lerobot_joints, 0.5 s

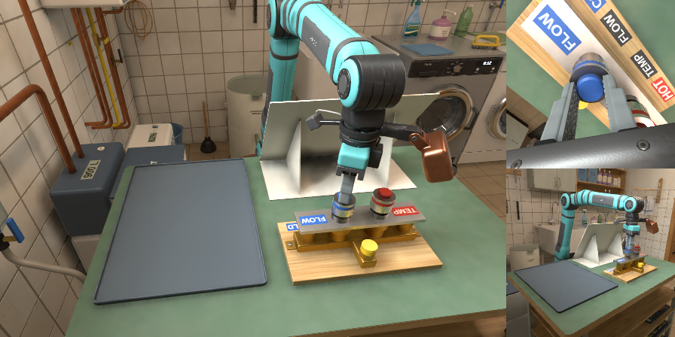R joints -2 8 87 0 84 -61, 743 18 991, 0 0 -100, -88 47 0, 26. Base. Camera 1201 -222 1392, -81 10 -58, 12 99 0
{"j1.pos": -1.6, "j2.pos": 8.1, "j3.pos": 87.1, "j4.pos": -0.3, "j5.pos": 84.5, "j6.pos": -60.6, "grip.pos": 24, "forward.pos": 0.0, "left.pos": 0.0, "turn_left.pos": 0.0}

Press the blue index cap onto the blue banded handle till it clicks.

{"j1.pos": -1.5, "j2.pos": 8.2, "j3.pos": 87.8, "j4.pos": -0.3, "j5.pos": 83.6, "j6.pos": -60.7, "grip.pos": 13, "forward.pos": 0.1, "left.pos": -0.2, "turn_left.pos": 0.0}
